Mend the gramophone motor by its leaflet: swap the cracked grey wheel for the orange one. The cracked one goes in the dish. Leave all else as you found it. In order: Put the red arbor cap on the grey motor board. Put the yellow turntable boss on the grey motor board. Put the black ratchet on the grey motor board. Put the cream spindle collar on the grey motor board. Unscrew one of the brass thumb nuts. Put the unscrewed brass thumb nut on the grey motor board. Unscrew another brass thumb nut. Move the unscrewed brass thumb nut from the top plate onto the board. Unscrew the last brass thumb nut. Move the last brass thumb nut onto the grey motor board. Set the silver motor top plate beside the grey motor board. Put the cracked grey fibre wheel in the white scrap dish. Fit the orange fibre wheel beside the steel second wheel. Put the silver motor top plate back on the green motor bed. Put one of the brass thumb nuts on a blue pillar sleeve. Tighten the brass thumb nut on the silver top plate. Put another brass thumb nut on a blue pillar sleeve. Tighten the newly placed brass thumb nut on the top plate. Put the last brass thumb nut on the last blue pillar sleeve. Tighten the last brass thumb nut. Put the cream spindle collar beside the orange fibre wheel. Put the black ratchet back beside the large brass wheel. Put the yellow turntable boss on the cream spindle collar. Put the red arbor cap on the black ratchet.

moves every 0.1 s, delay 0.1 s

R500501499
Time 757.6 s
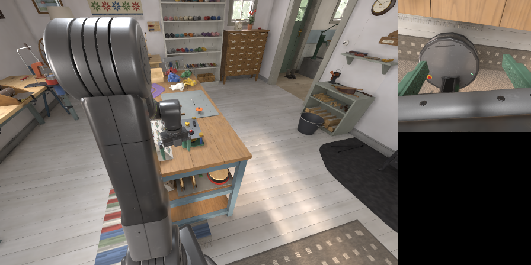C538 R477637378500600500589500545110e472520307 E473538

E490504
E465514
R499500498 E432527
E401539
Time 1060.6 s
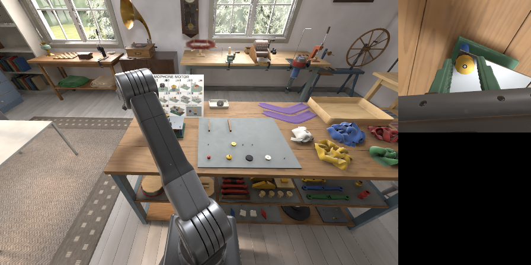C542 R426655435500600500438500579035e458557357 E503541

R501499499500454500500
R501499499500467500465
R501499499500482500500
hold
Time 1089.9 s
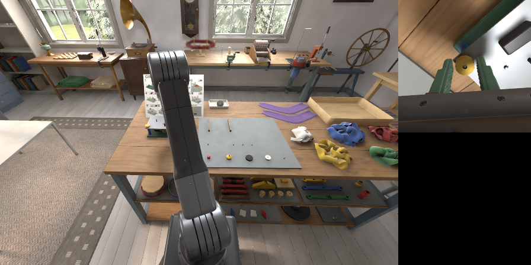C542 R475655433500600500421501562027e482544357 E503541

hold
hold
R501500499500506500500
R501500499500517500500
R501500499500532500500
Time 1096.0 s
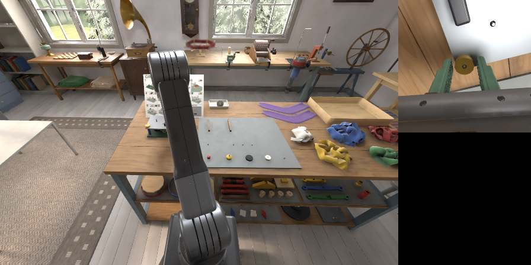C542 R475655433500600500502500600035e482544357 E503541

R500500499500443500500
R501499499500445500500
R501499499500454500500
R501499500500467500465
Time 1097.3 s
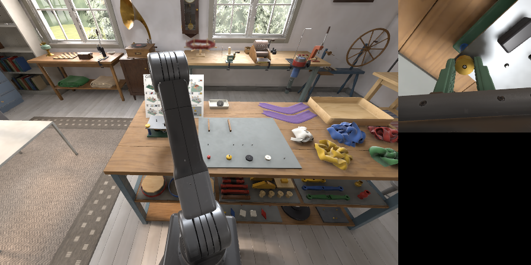C542 R475655433500600500433501574027e482544357 E503541

R501499499500551500500
R501499499501556500500
R501499499501557500500
R501499499500557500500
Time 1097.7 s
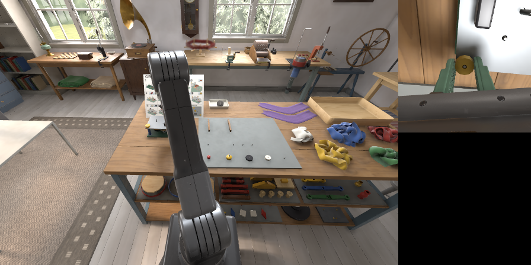C542 R475655433500600500505500600027e483544357 E503541

R501499499500558500500
R501499499500558500500
R501499499500557500500
R501499499500557500500
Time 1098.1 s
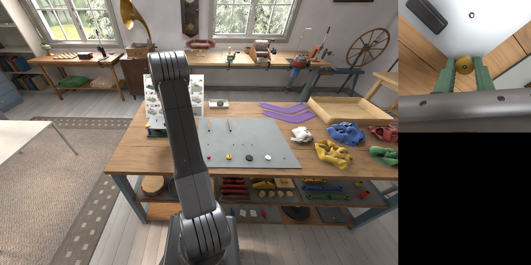C542 R475655433500600500578500562027e483544357 E503541

R501499499500557500500
R501499499500557500500
R501499499500558500500
R501499499500558500500
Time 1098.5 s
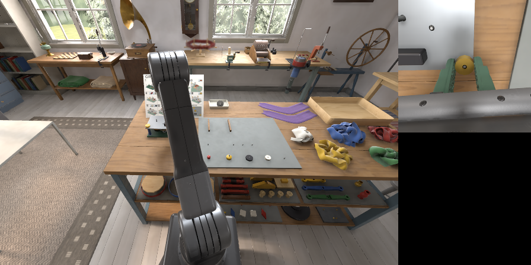C542 R475655433500600500598500483027e483544357 E503541

R501499499500557500500
R501499499500557500500
R501499499500557500500
R501499499500557500500
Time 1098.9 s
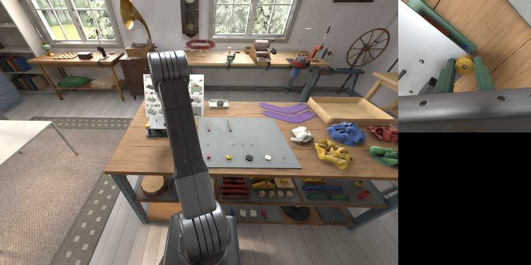C542 R475655433500600500552500415027e483544357 E503541

R501499499500557500500
R501499499500558500500
R501499499500558500500
R501499499500557500500
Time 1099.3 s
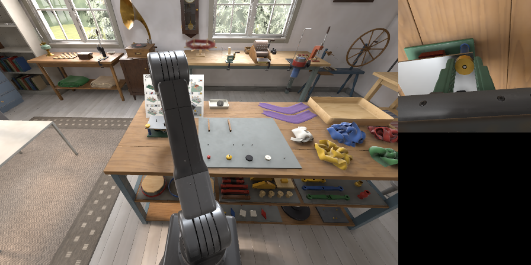C542 R475655433500600500470500404027e482544357 E503541

R501499499500555500500
R501499499500546500500
R501499499500533500500
R501499499500518500500
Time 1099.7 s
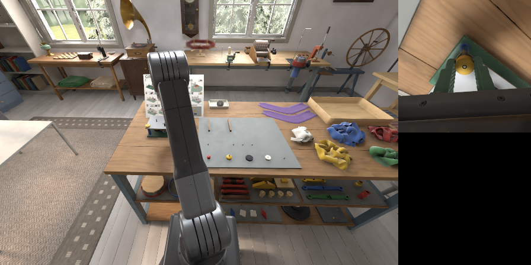C542 R475655433500600500418500443027e482544357 E503541

hold
hold
hold
R501499499500500500514
R501499499500500500508
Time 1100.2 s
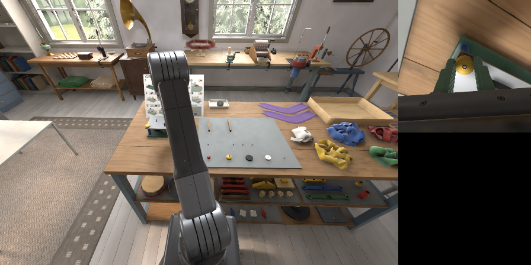C542 R475655433500600500414500448027e482544357 E503541

hold
hold
hold
hold
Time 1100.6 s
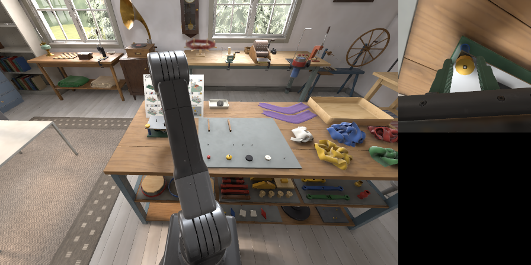C542 R475655433500600500414500448035e482544357 E503541

R500499499500494500500
R500499499500482500500
R501499499500468500500
R501500499500454500500
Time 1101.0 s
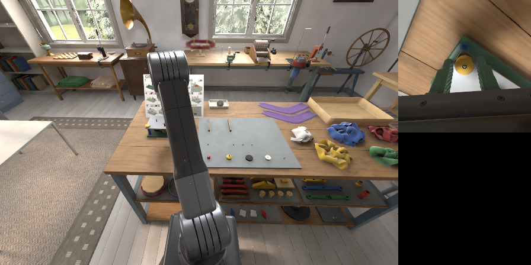C542 R475655433500600500430500428035e482544357 E503541

R501499499500446500500
R500499499500443500500
R500499499500443501500
R501499499500443500500
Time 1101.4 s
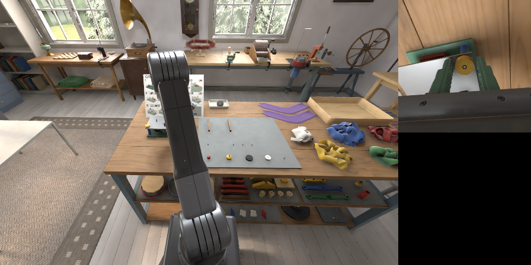C542 R475655433500600500505500400035e482544357 E503541

R501499499500443500500
R500499499500442500500
R501500499500442500500
R501499499500443500500
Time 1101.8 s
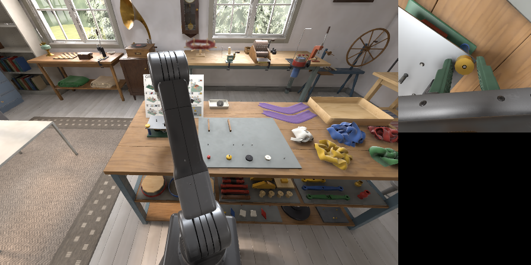C542 R475655433500600500578500438035e482544357 E503541

R501499499500443500500
R500499499500443500500
R500499499500443500500
R500499499500443500500
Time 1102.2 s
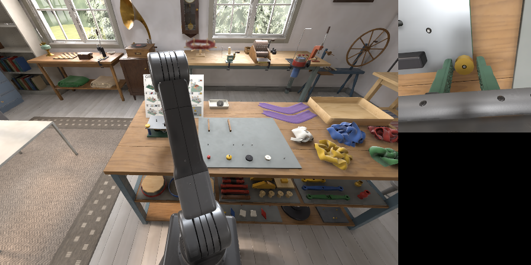C542 R475655433500600500598500517035e482544357 E503541

R501499499500443500500
R501499499500443500500
R501499500500442500500
R501500500500442500500
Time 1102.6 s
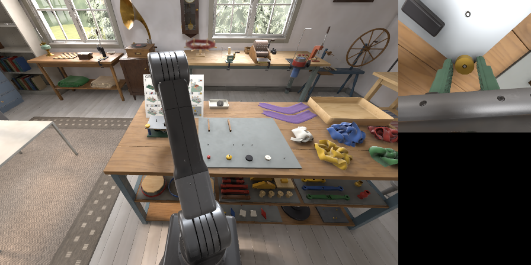C542 R475655433500600500552500585035e483544357 E503541

R501500499500443500500
R500499499501443500500
R500499499501443500500
R500499499500443500500
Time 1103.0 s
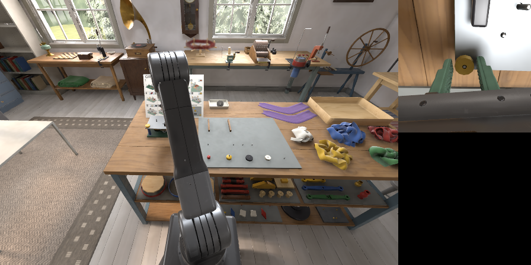C542 R475655433500600500470500596035e482544357 E503541

R501499499500449500500
R501499499500460500500
R501499499500475500465
R500499499500489500500
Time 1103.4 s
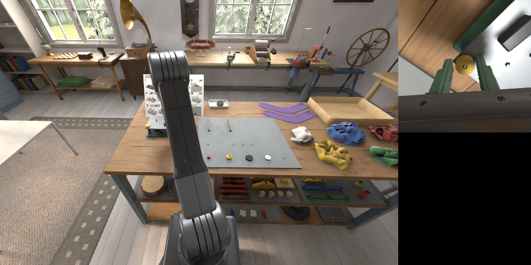C542 R475655433500600500422500562035e482544357 E503541

hold
hold
hold
hold
R501499499500506500500
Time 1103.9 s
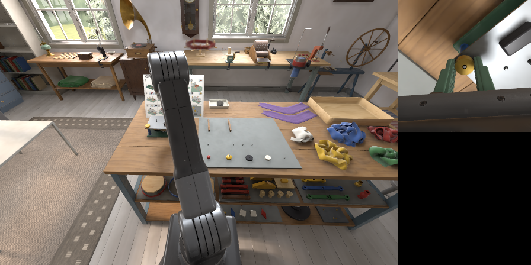C542 R475655433500600500420500561026e482544357 E503541

R501499499500517500500
R501499499500532500500
R501499499500546500500
R501499499500555500500
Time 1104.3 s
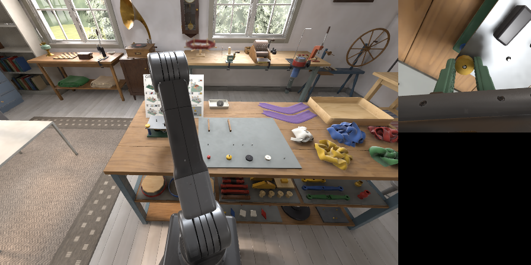C542 R475655433500600500454500589026e482544357 E503541

R501499499500557500500
R501499499500557500500
R501499499500557500500
R501499499500558500500
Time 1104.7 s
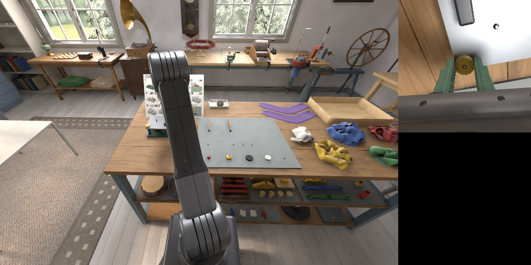C542 R475655433500600500536500593026e483544357 E503541

R501499499500558500500
R501499499500557500500
R501499499500557500500
R501499499500557500500
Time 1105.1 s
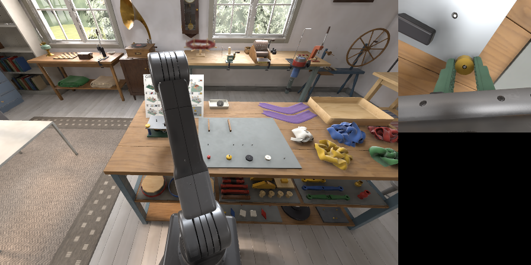C542 R475655433500600500594500535026e483544357 E503541

R501499499500557500500
R501499499500558500500
R501499499500558500500
R501499499500557500500
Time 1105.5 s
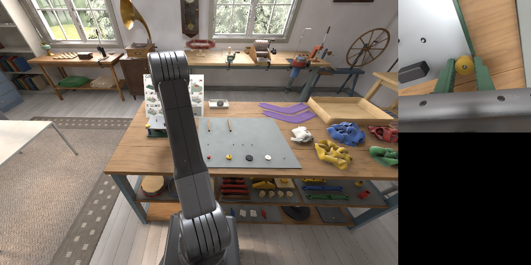C542 R475655433500600500588500452026e483544357 E503541

R501499499500557500500
R501499499500557500500
R501499499500557500500
R501499499500557500500
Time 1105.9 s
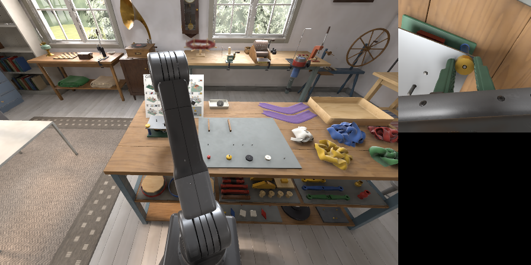C542 R475655433500600500523500403026e482544357 E503541

R501499499500558500500
R501499499500558500500
R501499499500557500500
R501499499500551500500
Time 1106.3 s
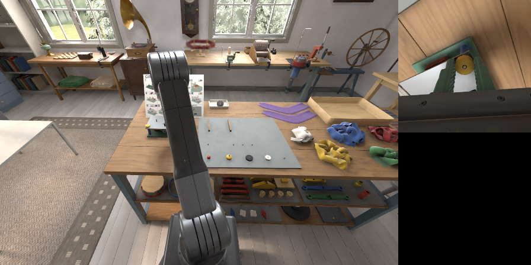C542 R475655433500600500442500418026e482544357 E503541

R501499499500540500500
R501499499500525500500
R501499499500511500500
hold
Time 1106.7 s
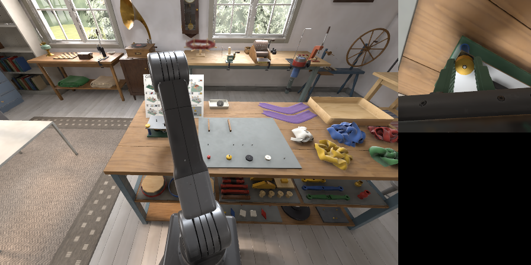C542 R475655433500600500415500448026e482544357 E503541

hold
R501499499500500500514
R501499499500500500509
hold
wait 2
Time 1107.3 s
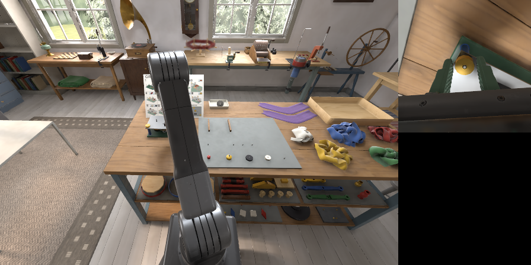C542 R475655433500600500415500448035e482544357 E503541

hold
R500499499500498500500
R500499499500488500500
R501499499500476500500
R501499499500461501500
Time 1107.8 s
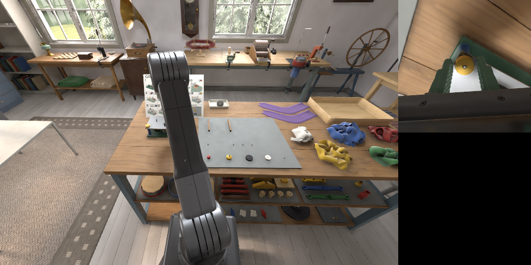C542 R475655433501600500421500438035e482544357 E503541

R501499499500449501500
R501499499500444500500
R500499499500443500500
R500499499500443500500
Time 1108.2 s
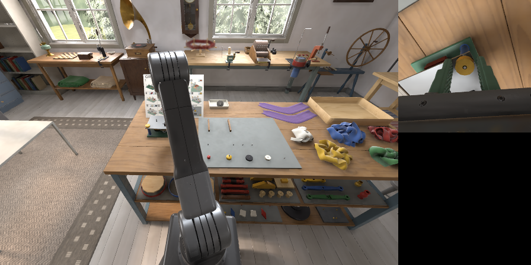C542 R475655433500600500484500401035e482544357 E503541

R501500499500443500500
R501499499500442500500
R500499499500442500500
R500499499500443501500
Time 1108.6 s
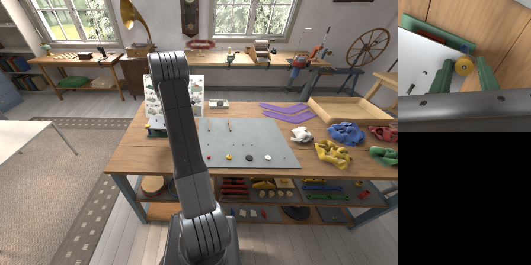C542 R475655433500600500564500423035e482544357 E503541

R501499499500443500500
R501499500500443500500
R500499499500443500500
R501500499500443500500
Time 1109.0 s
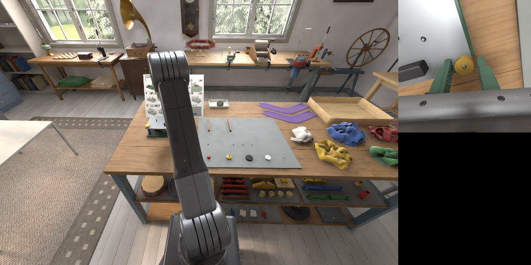C542 R475655433500600500600500496035e482544357 E503541

R501499499500443500500
R501499499500443500500
R500499499500442500500
R500499499500442500500
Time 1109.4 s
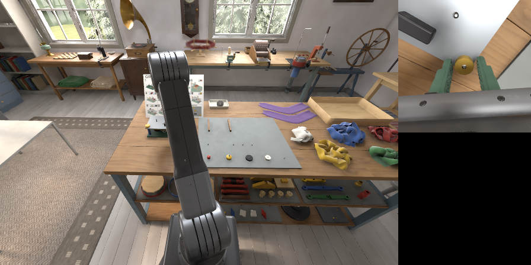C542 R475655433500600500569500572035e482544357 E503541

R500499499500443500500
R501499499500443500500
R501499499500443500500
R501499499500443500500
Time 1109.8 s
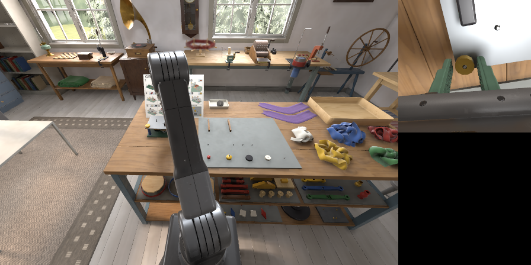C542 R475655433500600500491500600035e482544357 E503541

R500499499500445500500
R500500499500454500500
R501500500500467501465
R501499500500482501500
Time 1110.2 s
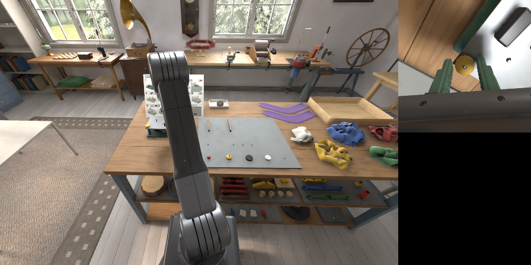C542 R475655433500600499427501568035e482544357 E503541

hold
hold
hold
hold
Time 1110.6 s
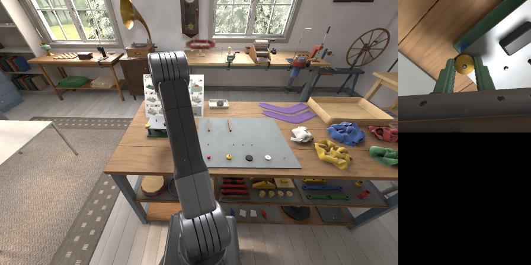C542 R475655433500600499420500561027e482544357 E503541

R500499499501502500500
R500499499501512500500
R500499499500524500500
R500499499500539500500
R500499499500551500500
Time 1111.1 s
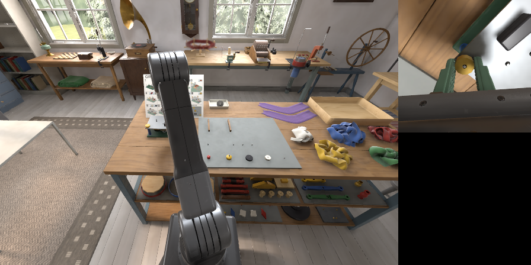C542 R475655433500600500438500578027e482544357 E503541

R500499499500557500500
R500499499500557500500
R500499499500557500500
R500499499500557500500
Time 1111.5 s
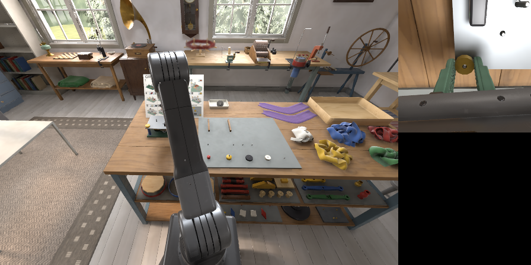C542 R475655433500600500515500599027e482544357 E503541

R500499499500558500500
R500499499500558500500
R500499500500557500500
R500499500500557500500
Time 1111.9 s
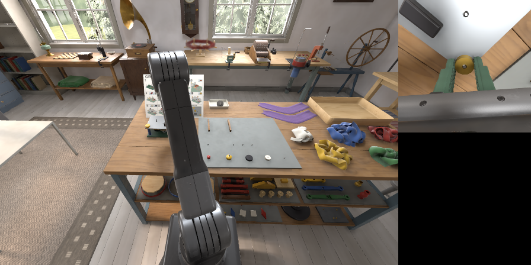C542 R475655433500600500585500553027e482544357 E503541

R500499500500557500500
R501499500500558500500
R501499500500558500500
R501499500500557500500
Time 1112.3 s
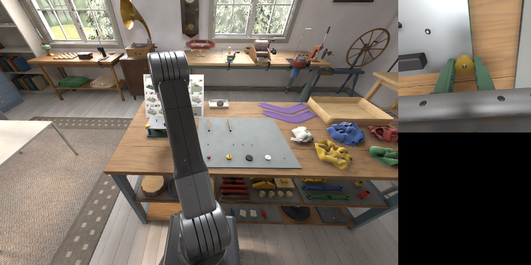C542 R475655433500600500596500472027e482544357 E503541

R501499500500557500500
R501499500500557500500
R501499500500557500500
R501499499500557500500
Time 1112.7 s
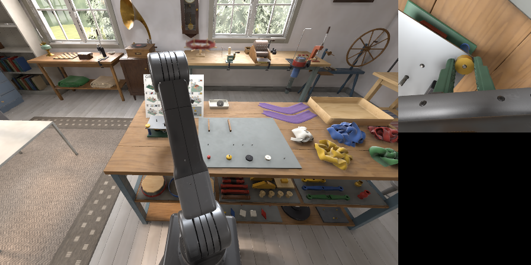C542 R475655433500600500543500410027e482544357 E503541

R501499499500558500500
R501499499500558500500
R502499499500557500500
R502499499500556500500
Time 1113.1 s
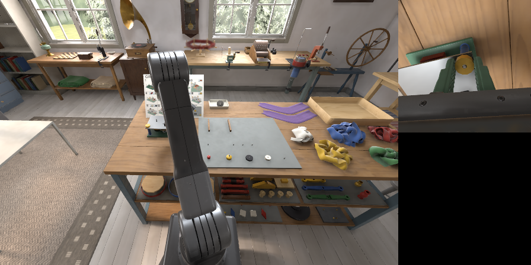C542 R474656433500600500461500408027e482544357 E503541

R501499499500547500500
R500499499500534500500
R501499499500518500500
R501499499500507500500
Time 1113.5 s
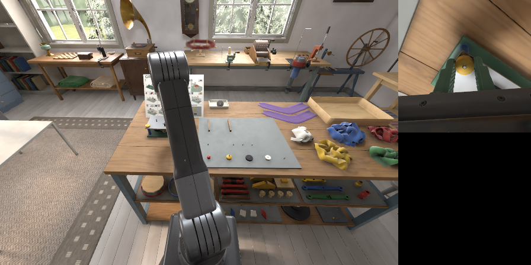C542 R475656433500600500416500445027e482544357 E503541

hold
hold
R501499499500501500516
hold
hold
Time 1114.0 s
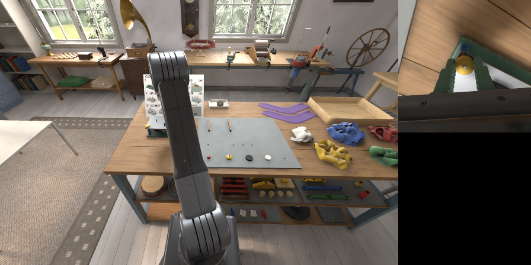C542 R475655433500600500415500448032e482544357 E503541

hold
hold
hold
R500496499
R500489499
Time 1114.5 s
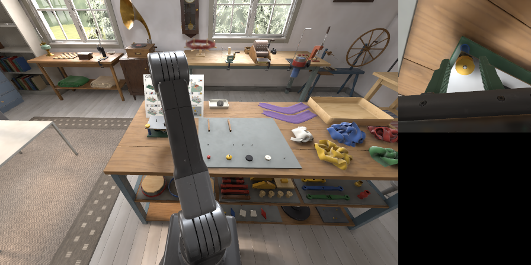C542 R475655433500600500415500448042e482544357 E503541

R508483496
R522480491
R537482486
R545487482
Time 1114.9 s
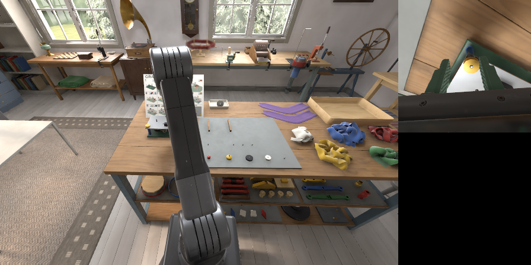C542 R483648430500600500415500448042e487539352 E503541

R545493482500490500500
R540496484500473500500
R538497485500460500503
R540497484500456500500
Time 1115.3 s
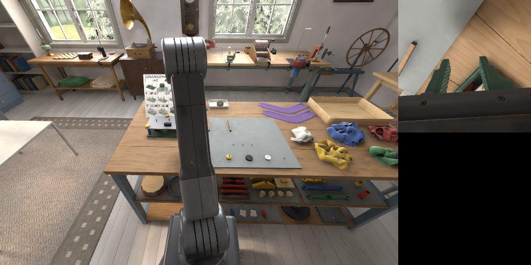C542 R501646423500600500437500422042e496534347 E503541

R543498482500457499500
R547498481500459499500
R549499480500462500500
R550499480500466500500
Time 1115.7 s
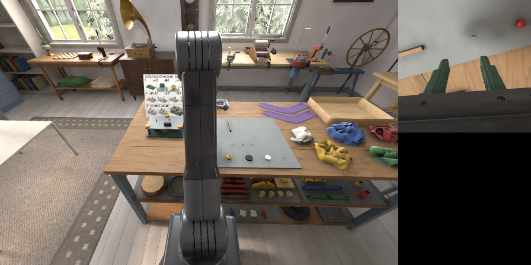C542 R520645415500600500492500400045e505530343 E503541

R550499480500469500500
R550499480500469499500
R550499480500469499500
R549500480500469499500
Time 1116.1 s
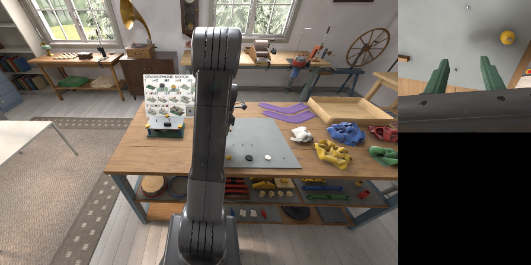C542 R542645407500600500538501407045e514529340 E503541

R549500480500468500500
R549501480500464500500
R548502481500461499500
R545503482500458499500
